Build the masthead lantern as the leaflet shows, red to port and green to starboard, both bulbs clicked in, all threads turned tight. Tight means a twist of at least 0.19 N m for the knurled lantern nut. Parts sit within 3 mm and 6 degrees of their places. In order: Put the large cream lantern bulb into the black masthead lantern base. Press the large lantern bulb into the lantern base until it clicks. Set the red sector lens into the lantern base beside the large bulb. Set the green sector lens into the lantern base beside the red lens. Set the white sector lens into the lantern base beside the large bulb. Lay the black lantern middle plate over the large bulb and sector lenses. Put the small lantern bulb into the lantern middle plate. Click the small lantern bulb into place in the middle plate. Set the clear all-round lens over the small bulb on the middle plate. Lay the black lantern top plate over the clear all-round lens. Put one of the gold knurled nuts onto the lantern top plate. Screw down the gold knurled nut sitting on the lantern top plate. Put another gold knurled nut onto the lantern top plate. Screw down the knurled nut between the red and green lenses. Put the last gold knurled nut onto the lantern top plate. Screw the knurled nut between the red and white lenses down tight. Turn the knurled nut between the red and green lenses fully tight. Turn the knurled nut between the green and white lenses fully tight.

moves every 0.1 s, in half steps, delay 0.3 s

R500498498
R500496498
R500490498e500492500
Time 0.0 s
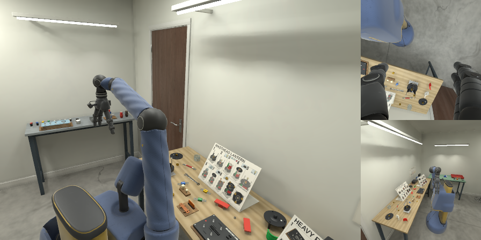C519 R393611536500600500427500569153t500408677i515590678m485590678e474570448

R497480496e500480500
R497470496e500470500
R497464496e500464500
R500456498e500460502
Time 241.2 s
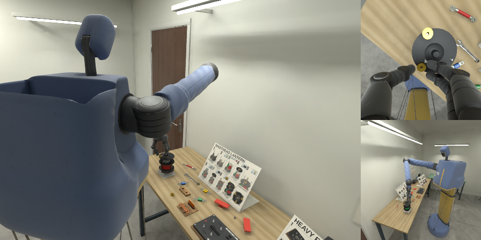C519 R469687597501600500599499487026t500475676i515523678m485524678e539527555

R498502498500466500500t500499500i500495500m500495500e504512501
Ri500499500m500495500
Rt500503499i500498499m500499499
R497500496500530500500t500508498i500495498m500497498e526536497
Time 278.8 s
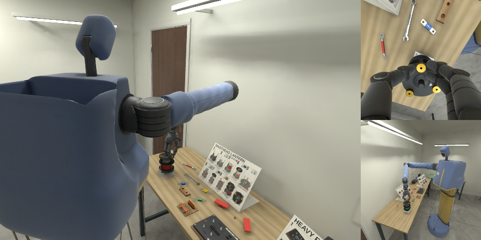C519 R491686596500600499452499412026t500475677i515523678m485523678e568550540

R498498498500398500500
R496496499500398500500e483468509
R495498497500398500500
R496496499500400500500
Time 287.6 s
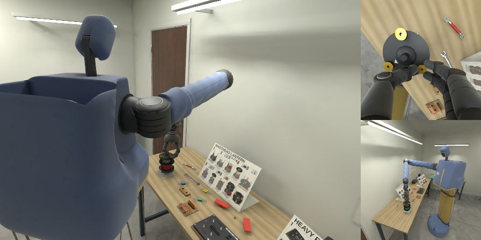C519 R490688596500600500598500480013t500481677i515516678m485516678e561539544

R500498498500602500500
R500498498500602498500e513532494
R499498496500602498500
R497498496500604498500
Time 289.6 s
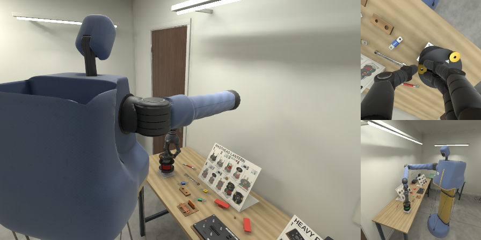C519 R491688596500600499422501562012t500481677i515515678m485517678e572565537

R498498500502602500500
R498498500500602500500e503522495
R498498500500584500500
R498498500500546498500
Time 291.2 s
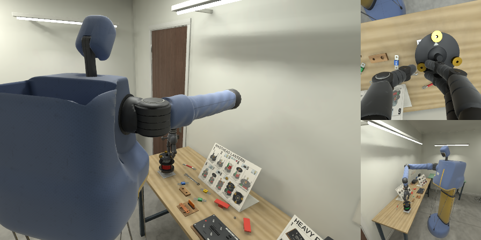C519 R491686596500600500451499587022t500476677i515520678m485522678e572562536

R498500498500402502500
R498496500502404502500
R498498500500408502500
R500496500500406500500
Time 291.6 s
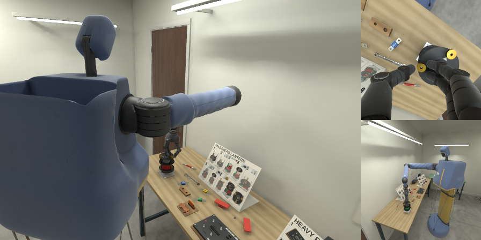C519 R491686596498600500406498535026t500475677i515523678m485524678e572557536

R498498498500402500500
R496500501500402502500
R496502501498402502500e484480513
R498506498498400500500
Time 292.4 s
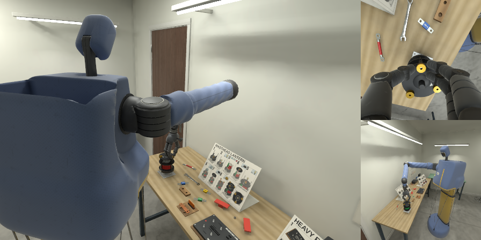C519 R491688596497600495450494413026t500475677i515523678m485524678e567549541

Rt500505500
Rt500505500i500495500m500494500
Rt500501500i500495500m500494500
Ri500495500m500499500
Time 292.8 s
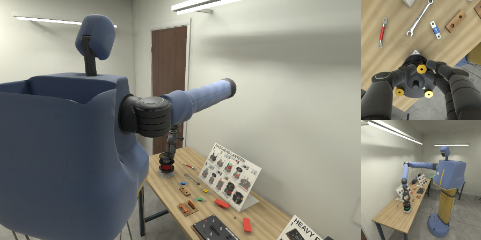C519 R491688597498600495466495406018t500479677i515520678m485519678e566549542

Rt500502499i500499499m500498499
Rt500512495i500493496m500491496
Rt500522491i500485494m500483493
R497502496t500527487i500480492m500479491
Ri500481492
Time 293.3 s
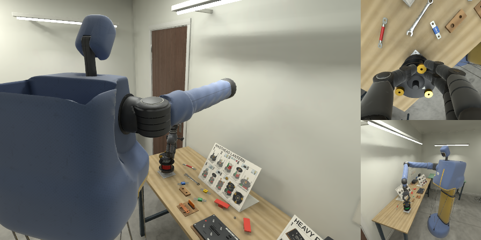C519 R491688597498600495466495406014t500480676i515517678m485517678e565549542

Rt500525488
hold
R497500494500520500500e504506497
R497500494500550500500
R497500494500572500500
R499500494500580500500e518530487
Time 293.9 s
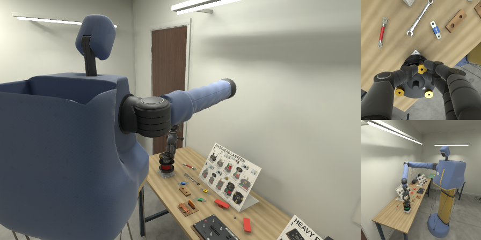C519 R491688597498600495462495408011t500482676i515515677m485516678e566549542

R499500494500582500500
R497500494500582500500
R497502494500580500500
R497500494500580500500e516526487
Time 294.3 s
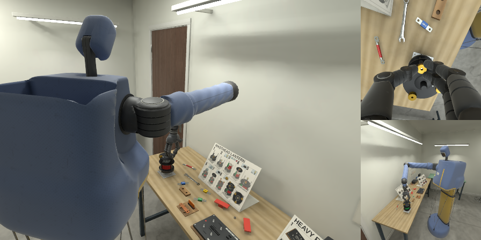C519 R491688597496600497421495440011t500482676i515515677m485515678e569553539

R497500494500582500500
R495500495500582500500
R495502493500582500500m500485493
R495508493500582500500t500521490m500487494
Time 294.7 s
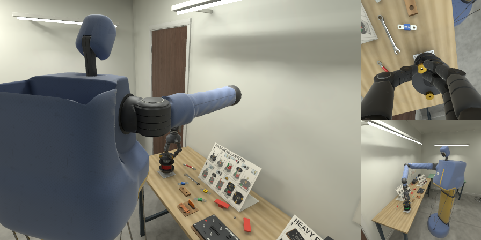C519 R491688597495600499401495491009t500483676i515515677m485512677e573558536

R495508495500580500500t500515493i500484493m500485493e505524495
R495508495500582502500e507522493
R495508495500582502500e507524493
R495508497500582502500e508528490
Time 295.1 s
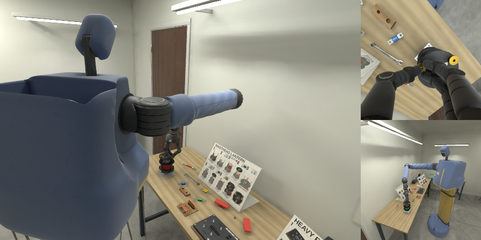C519 R491687596496600502411496545000t500490672i515514677m485511676e574562534

R495508497500582502500e503528495
R493508497500582502500e503528495
R496510499502564502500e503524495
R496510501502536500500e503520495
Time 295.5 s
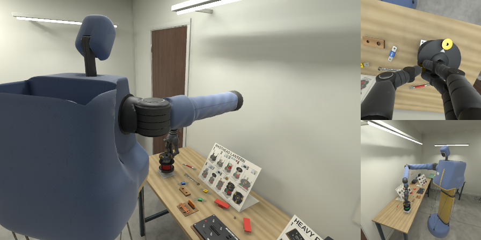C519 R491687596498600504448496585000t500490672i515513677m485512677e575565534

R498510500e503516495
Re505508495
R500510500502504502500
hold
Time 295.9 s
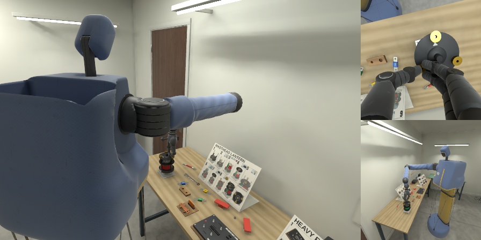C519 R490687595499600504473496596000t500491672i515511677m485514677e574567534

Rt500515493i500486492m500482492
Rt500512495i500489494m500485493
Rt500501500i500499498m500496497
Rt500488504i500509501m500507500
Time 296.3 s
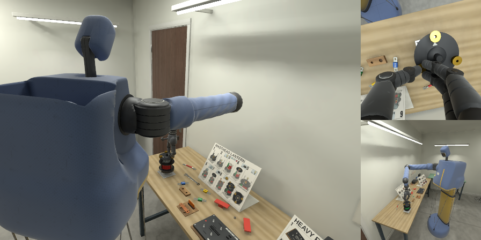C519 R490687596499600504473496596000t500490672i515511677m485513677e574567534

Rt500484505i500512501m500510501
Rt500482506i500514502m500511502
Rt500481506i500508501m500506501
Rt500479507i500502501
Rt500478507
R500508492t500476508
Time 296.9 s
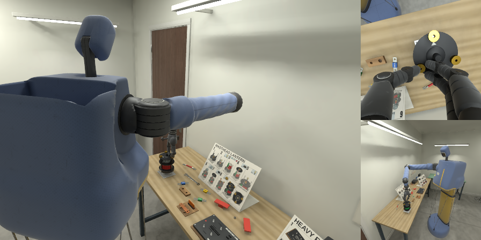C519 R490687596499600504474496596015t500486672i515523678m485523678e574567534

R500504492t500475508
R497490496500476500500t500500501
R498488498500438500500t500510498
R498488500500412500500t500512497e504478497
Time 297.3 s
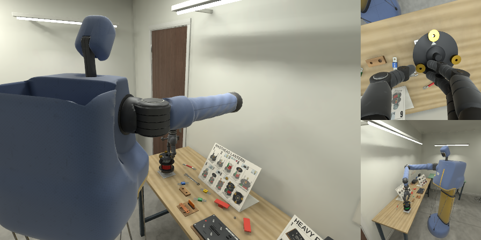C519 R491688596499600504474495597036t500465679i515524678m485524678e575567533

R498490498500406500500
R498490500500402500500
R498494500500402500500e497480505
R498496500500402500500
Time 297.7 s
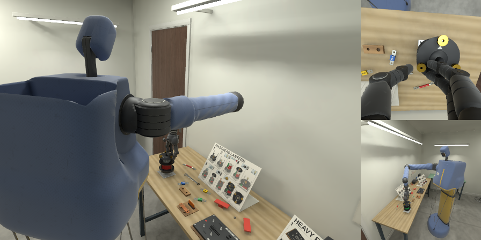C519 R491686596497600503435495575029t500473677i515524678m485524678e575563533

R498496500500402500500t500501500e490476510
R498498500500400500500
R498498500500400500500
R496502501500400500500e479476518
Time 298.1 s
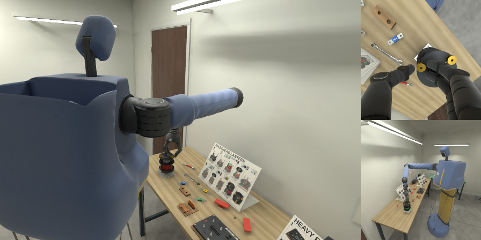C519 R491686596495600500401495515028t500474677i515524678m485524678e574558535

R496502501500398500500
R496504501502398498500
R496506499500398498500e475476521
R496508499500420500500
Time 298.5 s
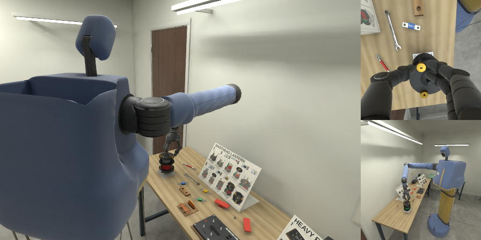C519 R491686596495600496416494446027t500475677i515524678m485524678e570553538

R496506501500458500500
R497506496t500506500i500494500m500496501
Rm500496500
Rt500505500i500494500m500495500
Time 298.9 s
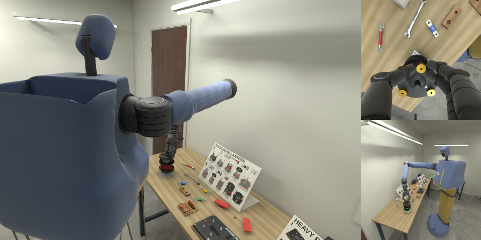C519 R491688597498600495464494407027t500475677i515524678m485524678e566549542

Rt500505500i500494500m500494500
Rt500501500i500494500
Ri500499499m500495500
Rt500506498i500494498m500496499
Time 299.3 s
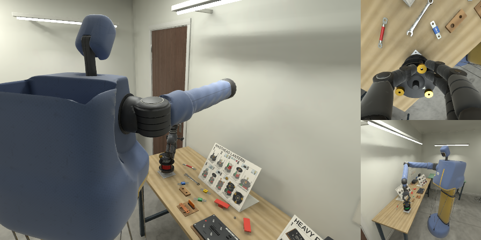C519 R491688597498600495466495406017t500479677i515518679m485520678e565549542

Rt500517493i500487494m500489495
Rt500526488i500480491m500483492
Rt500527487i500478490m500481491
Ri500479491
hold
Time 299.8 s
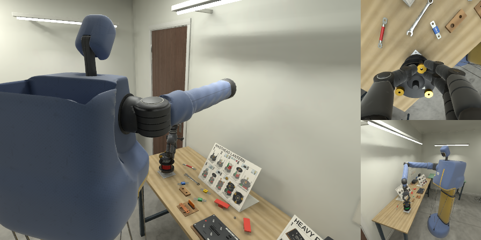C519 R491688597498600495466495406012t500481676i515516678m485516678e565549542

R497500496500518500500
R497500496500548500500
R499500496500570500500e518526487
R499502494500580500500
R499504494500582500500m500486495
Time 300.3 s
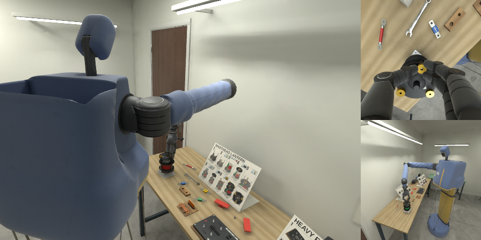C519 R491688597498600495453495412010t500482676i515515678m485514677e567551541

R497506494500582500500t500522490i500482493m500485494e518530487
R495508497500582500500t500515493m500484493
R494510499500582502500
R494512499500582502500t500516493i500486493m500482492
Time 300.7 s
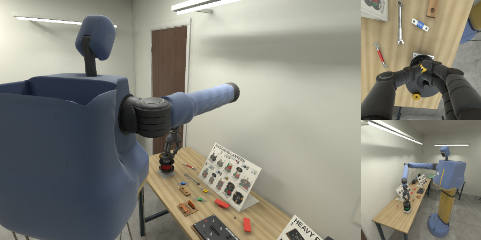C519 R492687596496600497414495450000t500491672i515510677m485515677e571555538

R494512501500582502500e514532487
R492512501500584502500e509528492
R493510503500584502500
R493512503500584502500
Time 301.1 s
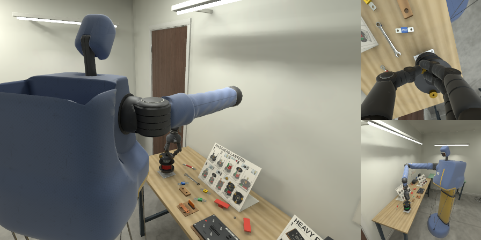C519 R492687595496600500400496503000t500492671i515505676m485517678e573559535

R494512503500584502500
R494512503500582502500e507528493
R494512503500582502500e503526495
R492512501500582502500i500496497m500482492e503526495
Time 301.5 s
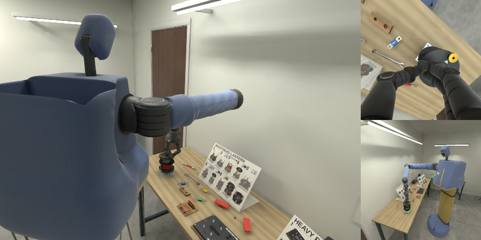C519 R491687595497600503417496556000t500492672i515500673m485516677e575564534

R490512500502582502500t500515493e500528498
R488512500502566502500m500489495
R486512501502536502500i500495498
hold
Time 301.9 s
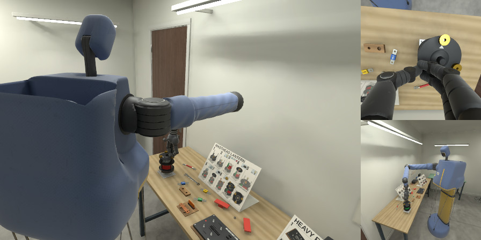C519 R492687595499600504460496592000t500492672i515500672m485504673e575566533

R486510503
hold
Rt500511494i500498499m500496498
Rt500501500i500508503m500506502
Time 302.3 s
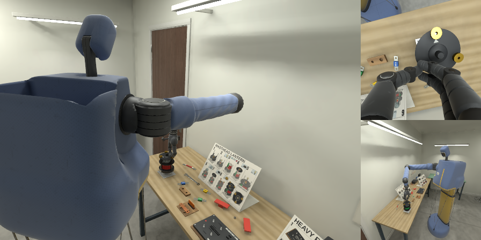C519 R492687595500600504474496596000t500493671i515500672m485503673e575567534

Rt500487504i500519506m500516505
Rt500483505i500523506m500519505
Rt500482506i500522507
Rt500482506i500521506
Rt500482506i500518506
Rt500481506i500504501
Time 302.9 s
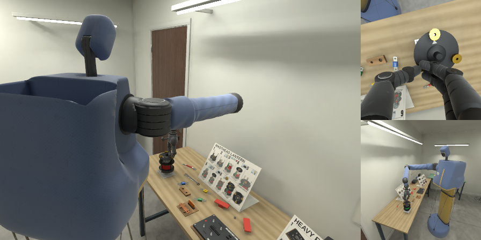C519 R491687596499600504474495596006t500486672i515509673m485519677e574567534

R499506492t500480507i500498500
R497484496t500498501
R493470495500492498500t500507498e500468502
R489460498500476498500t500509498e492440512
